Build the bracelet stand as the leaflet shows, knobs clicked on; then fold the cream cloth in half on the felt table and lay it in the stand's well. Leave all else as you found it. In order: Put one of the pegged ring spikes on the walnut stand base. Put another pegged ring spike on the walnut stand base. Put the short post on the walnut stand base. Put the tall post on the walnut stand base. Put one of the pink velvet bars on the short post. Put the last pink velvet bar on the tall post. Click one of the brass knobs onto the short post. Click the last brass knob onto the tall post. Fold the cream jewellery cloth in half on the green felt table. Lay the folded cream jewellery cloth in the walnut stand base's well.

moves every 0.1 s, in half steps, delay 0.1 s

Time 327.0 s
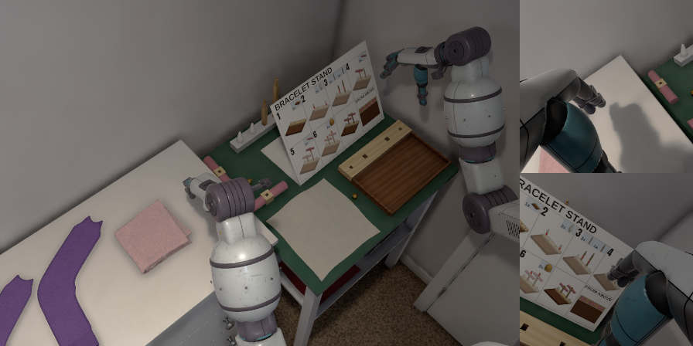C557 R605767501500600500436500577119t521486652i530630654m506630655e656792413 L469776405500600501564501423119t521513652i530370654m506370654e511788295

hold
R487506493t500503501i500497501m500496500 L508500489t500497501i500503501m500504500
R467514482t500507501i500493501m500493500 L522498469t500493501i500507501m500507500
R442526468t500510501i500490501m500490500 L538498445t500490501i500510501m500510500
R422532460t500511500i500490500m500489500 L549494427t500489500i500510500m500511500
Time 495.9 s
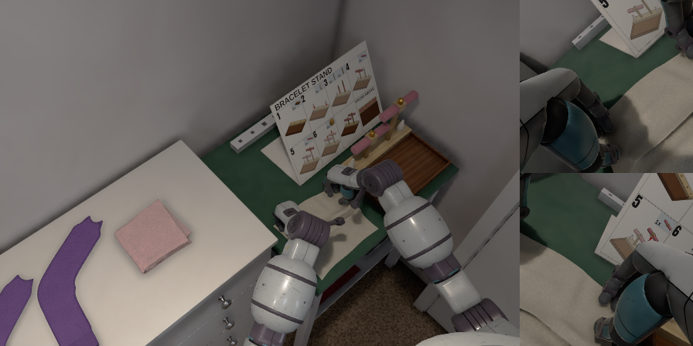C557 R560836448501600499437501578020t521538653i530578654m506578655e635804336 L522834419500600500546500411020t522462653i530421654m506422654e489810293

R493508507i500500501 L496508507
R486508514 L492508511i500498501
R480506523i500502501 L487508516
R476508527i500504501m499500500 L483508520500502500500
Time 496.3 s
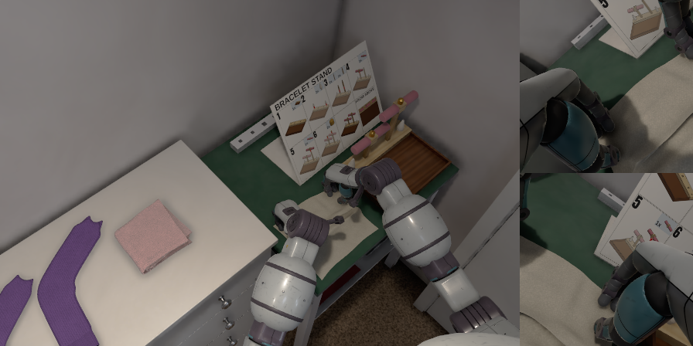C557 R558836450501600499437502578019t521537653i530574654m507578654e633803338 L521834420500600499545499411023t522466654i530422654m506422654e489809294

R476508530499500499500i500506501 L482508521t500497499
R479508527m499501500 L482508519t500495499
R482508524t501502500i500507502 L485508516t499495499
R485508519i500508502 L487508513499500501500
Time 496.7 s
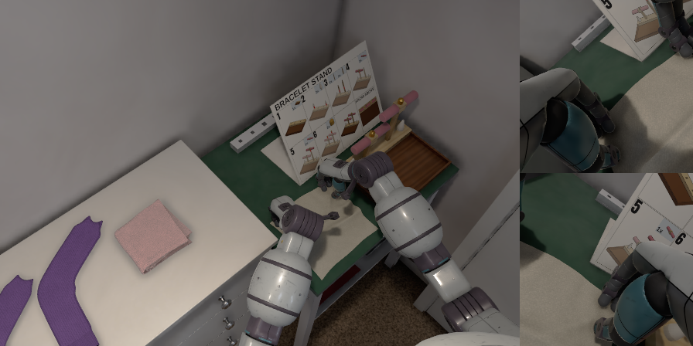C557 R554836455502600498437503578019t521537653i530575654m506578654e628800343 L518834423501600499544499410020t522463653i530423654m506422654e488808296

R486508514 L489508511t499497499
R489508511i500509502 L492508509i500495501
Rt500501499m500501500
Ri501509502 Lt500501501i500493502
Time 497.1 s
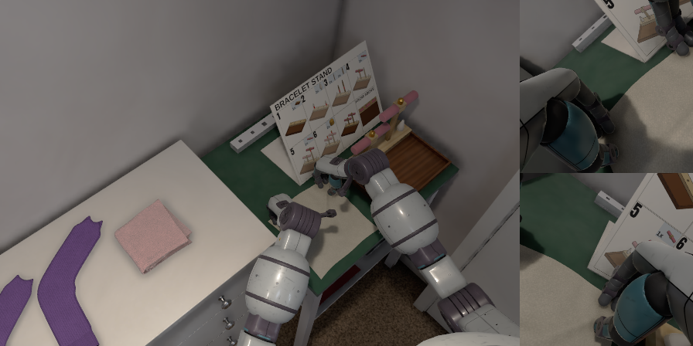C557 R552836457501600498437502578018t522538653i529576654m505578654e627799344 L517834425500600499544499410016t521460652i530425654m506422654e487808297

Rt500500499i501509502 Lt500502501
Rt500499501i501509502 Li500492502m499500501
Lt500502500
R499508501i500509502
R499502501 L496500501i500493502e490496504
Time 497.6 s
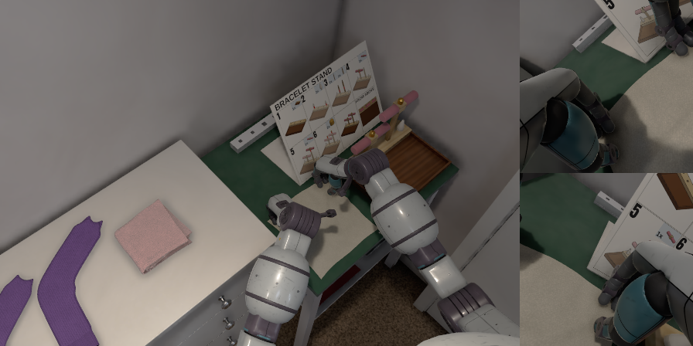C557 R552836457501600499437502578020t522538654i530577654m505579654e627799344 L517834425500600499544499410019t521462653i530423654m505422655e487808297

R499492501 L494492503m500499500e480492509
R499484504 L493484504500498500500e475486514
R500476503i500500499 L497478503i500501499e476484516
R500476500i500494498 L500478500i500505499e483486511
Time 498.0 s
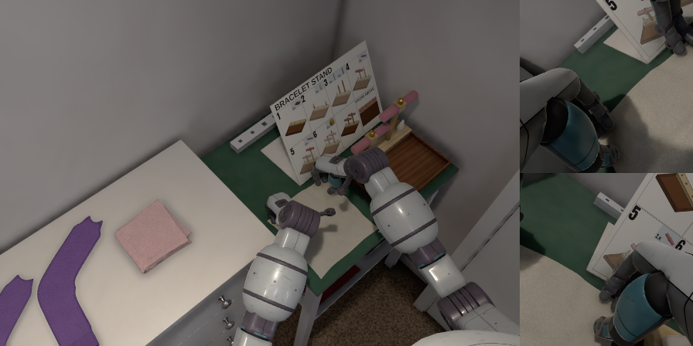C557 R551833458502600498437502577024t522538654i530586656m505579654e627799345 L516832425500600499545499411023t521463653i530416656m505421655e483806299

R501484499i500493498 L499484499i500505499
R501492499
Ri500498500 L500500500
hold
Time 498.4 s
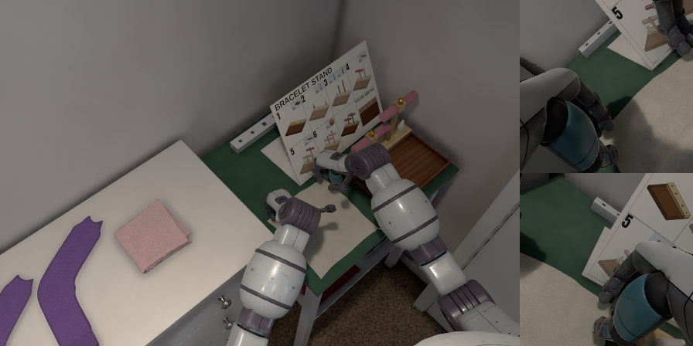C557 R552830457502600498437502578020t522538654i530579654m505579654e627798346 L516829425500600499545499411021t521463653i530421655m505421655e482805300

hold
hold
R510502487t500497499i500502500m500502500 L510502487t500503500i500497499m500497500
R522504472t500493499i500506500m500506500 L522504474t500506500i500494499m500494500
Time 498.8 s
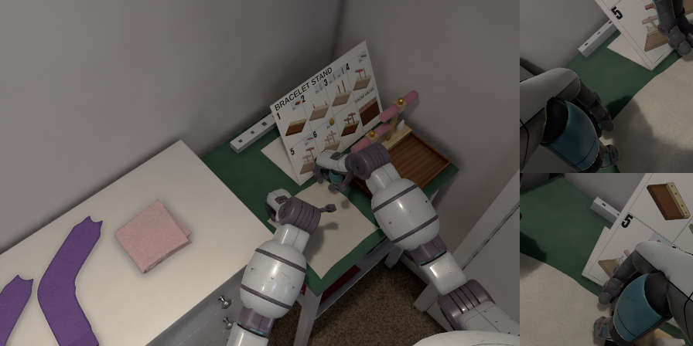C557 R552830457502600498437502578021t522538654i530579655m505579654e627799345 L517829425500600499545499411022t521463653i530421655m505421655e482805299

R536508457501500501500t500490500i500509500m500509500 L535508459t500509500i500490500m500491500
R543506450t500490500i500509500m500509500 L541506453501498501500t501509500i500491500m500491500
R546506450i500506500 L539506452
R541506453 L536506457
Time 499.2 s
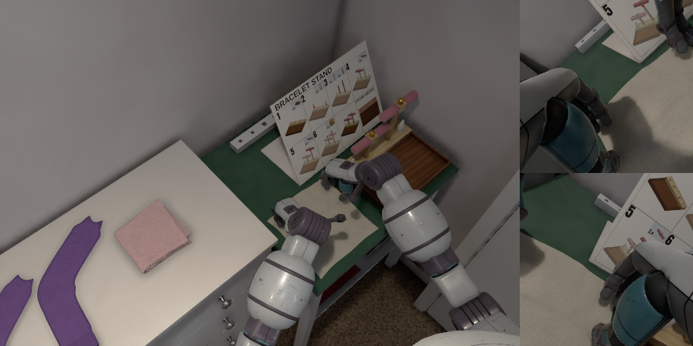C557 R560831448501600500437501578042t521527653i530589655m505589654e636803337 L524830416500600500546500411042t521473653i530411654m505410655e485808293

R531506463499498501500 L528506466
R521506473 L521506476t500501500e503506489
R513504487 L513502487
hold
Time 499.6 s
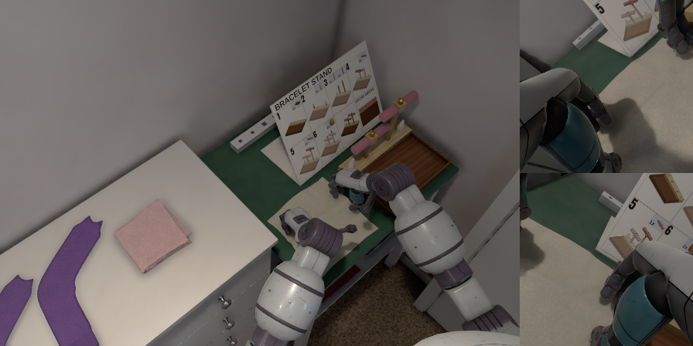C557 R565831442500600500436500577044t521526653i530590655m505590654e641805332 L529830411500600500546500411044t522474653i530410654m505410655e486810291

hold
R500502500
hold
hold
R501512499 L500512500
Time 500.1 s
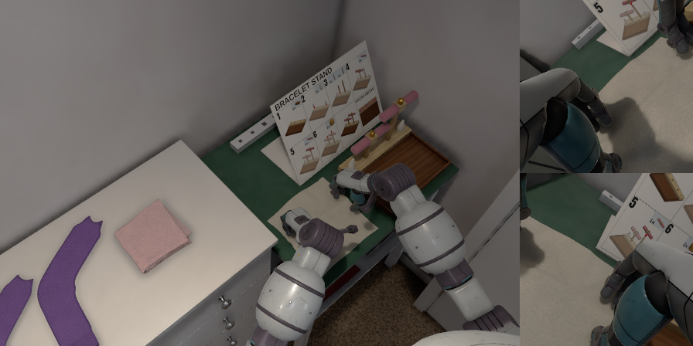C557 R565832442500600499436501577044t521526653i530590655m505590654e642805332 L529830411500600500546500411044t522474653i530410654m505410655e486810291

R501530499 L500532500
R501538499 L499540499
R500526500501500499500 L500528500
R500518500 L500520497500500500500
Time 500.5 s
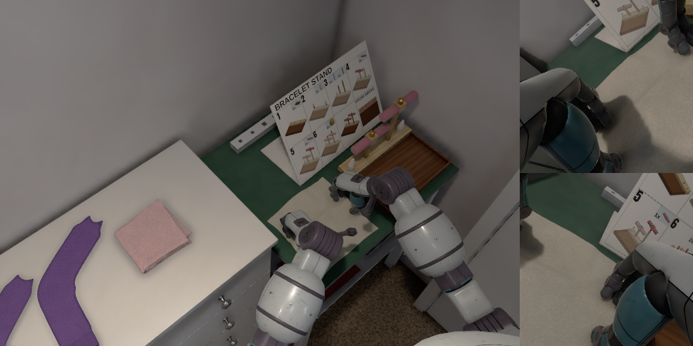C557 R566836442500600500436500577044t521526653i530589654m505590654e642806330 L529834411500600500546500411043t522474653i530411654m505410654e486810289

R500516500 L500516500i500499501
L500514500m501500501
R501514501i500501501 L499512501
R501512501 L499510501
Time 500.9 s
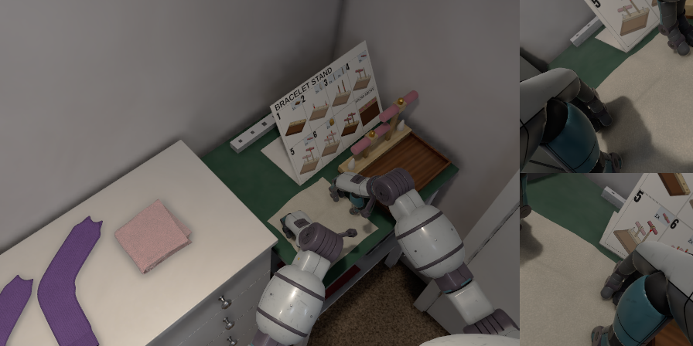C557 R566836442500600500436500577043t521526653i530590654m505590654e642806330 L529834411500600501546501411043t522474653i530410655m506409655e486811289

R500510503 Lt499501501
Rt500499501 L500508503
Lt499502501
Li500499500
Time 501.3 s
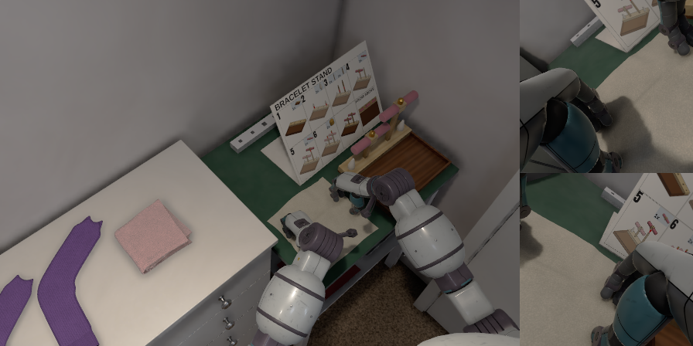C557 R566836442500600500436500577043t521526653i530589655m505590654e642806330 L529834411500600501546501411043t522473654i530410655m506410655e487811289

R501510501i500502500
hold
Rt500503500i500498500m500499500 Lt499498500i500502500m500502500
Rt500506500i500495500m500496500 Lt500495500i500505500m500506500
Lt500494500
Ri500494500m500496501 L500510500i500506500m500506500
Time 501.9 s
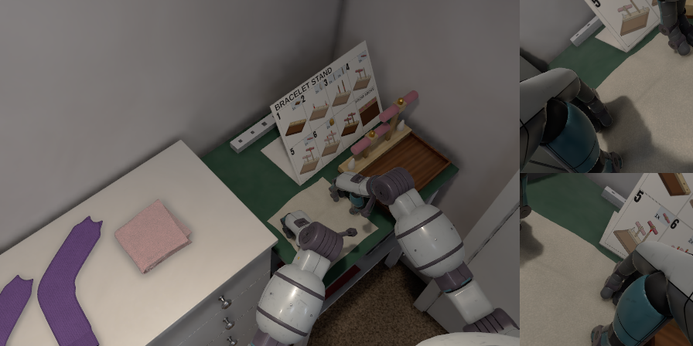C557 R566836442501600500436501577041t521527654i530589655m505588654e642806331 L529834411500600500546500411041t521473654i530412655m506412655e487811289

Rt500508498i500495499m500499500 Lt501486497i500509498m500504498
Rt502520495i500486497m501495498 Lt502474493i500516496m500507497
Rt503527492i500480495m501492497 Lt502476493i500517495m500507497
Rt502519495i500483496m500494498 Lt501489497i500511497m500504499
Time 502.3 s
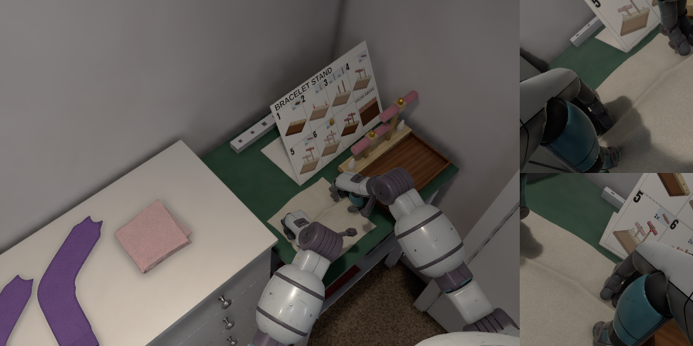C557 R565836442500600500436500577023t522541651i530584654m506583653e642806330 L529834411500600501546501411014t523454650i530420653m506420653e487811289

Rt500507499i500491498m500497500 Lt499502501i500503500m500501501
Rt498480506i500511503m500504502 Lt498520506i500489504m500494503
Rt498477506i500514504m500505503 Lt498519505i500486504m500493503
Rt498483504i500515504m500506503 Li500485504m500493503
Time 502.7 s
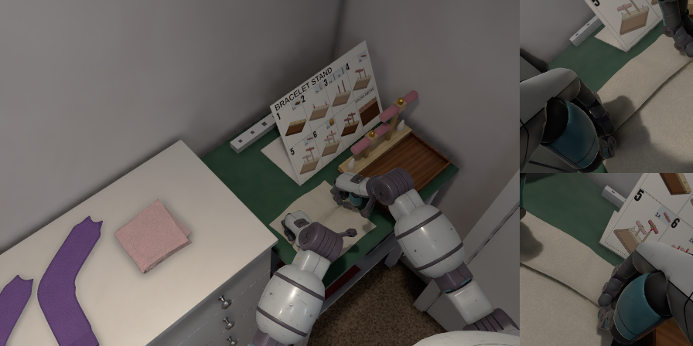C557 R566836442501600500436501577006t523550650i530573652m506579653e642806330 L529835411500600501546501411010t522454650i530426652m506421653e487811289

Rt499490502i500512503 Lt500508501i500488502m500495502
Rt499494501i500510502 Lt500506501i500490502
R500504503i500510501 L500502503
Rt500496500m499502500 Li500492501
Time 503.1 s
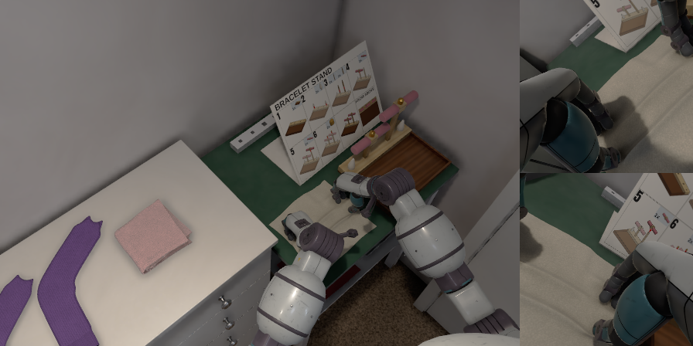C557 R566836441501600500436500577030t521533653i530583655m506584655e642806330 L529834410500600501546501411030t522468653i530417655m506416655e487811289

R499504504500500500500 L499504504500500500500
Ri500505501 Li500497500m500499500
Ri500503501m500499500 Lt500499500i500499500
Rt499500500 Lt500498500i500501500m500499500
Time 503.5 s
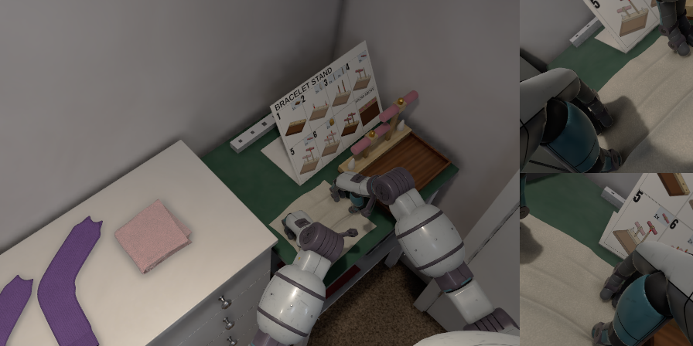C557 R566835442500600500436500577036t522530653i530587655m505586655e642806330 L529834411500600501546501411036t521470654i530411655m506415655e487811289

R500506500i500501500 L499506501m499500500
R500508500500500500500t499501500i500501500 Lt500498500i500503500
Rt500502500i500500499m500499500 L497508500t500498499m500501499
R500510500i500499500 Lt500497499i500504499
Rt501502500 L500510500i500504499
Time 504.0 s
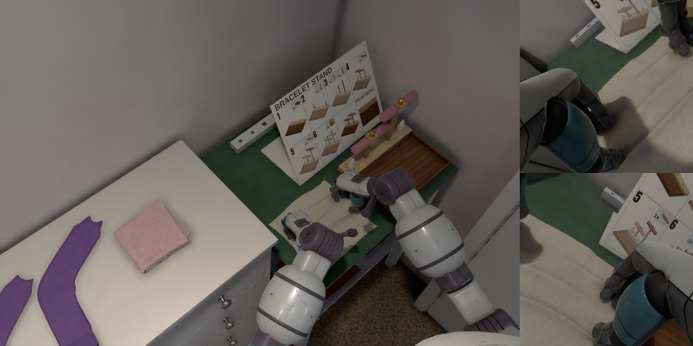C557 R566836442500600500436500577034t521531653i530587655m505584655e642806330 L529834411500600501546501411032t522467653i530413655m506416654e487811289

Ri500497500 Lt499500500i500505499m500501500
Rt501503500 Li500505499
Ri500497500 Lt500501500i500506499
Ri500496499 Li500507499
Rt501503499i500495499
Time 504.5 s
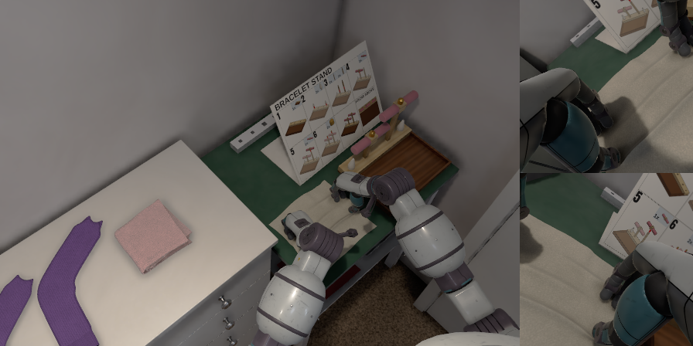C557 R566836442500600500436500577033t521531654i530587655m505583655e642806330 L529834411500600501546501411029t521466653i530416655m506417654e487811289

Rt501504499i500495499 Lt500502501
Ri500498500 Lt500502501
Rm501500499
Lt500504501
